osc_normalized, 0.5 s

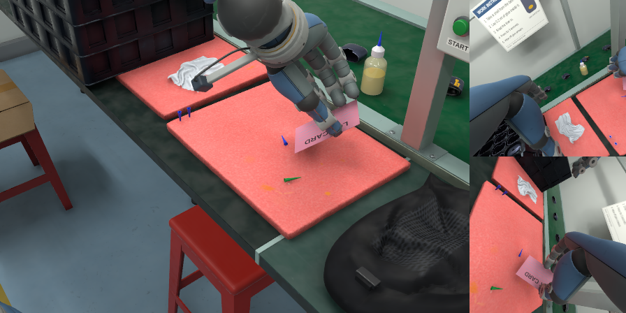R 821 -402 857, 42 -39 -82, 64 77 -4, 47, tips 26 37 197, 37 110 199, 7 111 200, -22 106 194. L 753 -8 1007, 0 0 -100, -100 0 0, 154, tips 26 17 196, 37 -167 199, 7 -168 200, -22 -169 194. Camera 240 -905 1373, 46 62 -63, 80 -61 -2

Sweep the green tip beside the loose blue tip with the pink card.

[-0.197, -0.171, 0.002, 0.006, 0.001, -0.558, 0.58, 0.000, 0.000, 0.000, 0.000, 0.000, 0.000, 0.000, 0.000, 0.000, 0.000, 0.000, 0.000, 0.000, 0.000, 0.000, 0.000, 0.000, 0.000, -1.00, 0.000, 0.000, 0.000, 0.000, 0.000, 0.000, 0.000, 0.000, 0.000, 0.000, 0.000, 0.000]
